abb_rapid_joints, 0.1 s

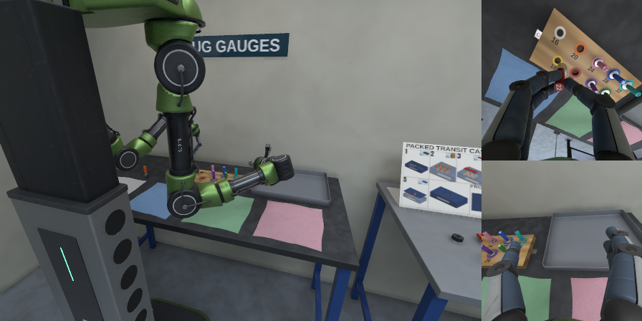R joints 57 -9 116 78 -107 27, 457 -400 180, 93 7 -37, 8 -100 0, 126, tips 0 -75 146, 12 74 147, -12 74 147. L joints -18 18 105 25 -93 145, 551 24 165, -2 3 -100, 48 -88 -3, 3, tips 0 11 145, 12 -9 146, -12 -10 147. Torso joints 696. Base. Camera -465 -545 577, 89 26 -38, 28 -96 1
T_ROB_R: MoveAbsJ [56.8,-9.2,115.7,77.6,-107.0,26.8], vmax, fine, tool0;
T_ROB_R: g_MoveTo 126.1;
T_ROB_R: Set_thumb [0.0,-74.9,145.6];
T_ROB_R: Set_index [11.5,73.7,146.7];
T_ROB_R: Set_middle [-11.5,73.7,146.7];
T_ROB_L: MoveAbsJ [-17.8,18.3,105.2,25.1,-93.4,144.9], vmax, fine, tool0;
T_ROB_L: g_MoveTo 3.1;
T_ROB_L: Set_thumb [0.0,10.8,144.6];
T_ROB_L: Set_index [11.5,-8.9,145.7];
T_ROB_L: Set_middle [-11.5,-9.9,146.7];
Set_torso [695.5];
Set_base [0.0,0.0,0.0];

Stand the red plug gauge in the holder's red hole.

T_ROB_R: Set_index [11.5,73.6,146.8];
T_ROB_L: MoveAbsJ [-23.4,19.8,101.1,25.0,-91.6,144.1], vmax, fine, tool0;
T_ROB_L: g_MoveTo 0.0;
T_ROB_L: Set_thumb [0.0,2.8,141.5];
T_ROB_L: Set_index [11.5,-2.4,143.1];
T_ROB_L: Set_middle [-11.5,-1.6,143.1];
Set_base [-0.1,0.1,0.0];
